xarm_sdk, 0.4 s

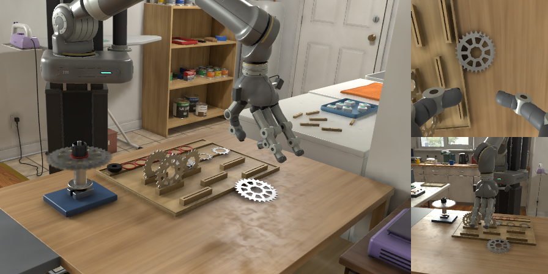R 668 414 156, -3 6 -100, 91 40 0, 47, tips 0 -37 159, 30 125 157, 0 34 160, -30 125 157. Base. Camera 1655 -3 529, -91 27 -32, 26 96 7
arm.set_servo_cartesian([668.1, 413.7, 156.3, 179.9, -4.0, 113.9])
arm.set_gripper_position(264)
arm.move_thumb(0.0, -37.1, 158.7)
arm.move_index(30.3, 124.7, 156.9)
arm.move_middle(0.0, 33.6, 160.4)
arm.move_ring(-30.3, 124.9, 156.9)
base.move(0.0, 0.0, 0.0)

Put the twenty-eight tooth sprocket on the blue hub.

arm.set_servo_cartesian([663.8, 424.0, 99.5, 178.2, 1.2, 72.1])
arm.set_gripper_position(257)
arm.move_thumb(0.0, -36.1, 158.1)
arm.move_index(30.3, 124.5, 157.1)
arm.move_middle(0.0, 33.3, 159.7)
arm.move_ring(-30.3, 123.9, 156.9)
base.move(-0.1, 0.0, 0.0)
